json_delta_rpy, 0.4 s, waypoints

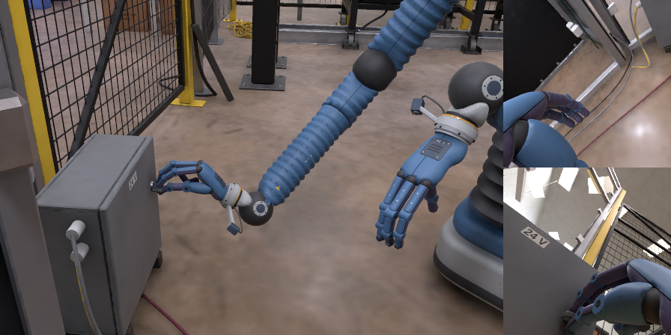R 778 -633 251, 78 -61 -15, 5 -17 98, 6, tips 14 29 145, 24 48 141, 11 53 142, -10 36 58. L 628 -75 383, 0 0 -100, -100 0 0, 116, tips 15 27 139, 23 -111 142, 6 -111 142, -11 -111 137. Camera 1282 273 837, -58 -67 -46, -76 65 2

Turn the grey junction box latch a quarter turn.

{"right": {"position": {"x": 0.7, "y": -2.0, "z": 0.3}, "rotation": {"roll": 8.2, "pitch": -7.3, "yaw": -1.0}, "grip": 0.00, "thumb": {"thumb_x": 6.3, "thumb_y": 39.0, "thumb_z": -7.1}, "index": {"index_x": -3.9, "index_y": -10.8, "index_z": -4.9}, "middle": {"middle_x": -5.4, "middle_y": -19.1, "middle_z": -10.2}, "ring": {"ring_x": 0.5, "ring_y": -0.6, "ring_z": 0.2}}, "left": {"position": {"x": -0.4, "y": -0.3, "z": 0.3}}}
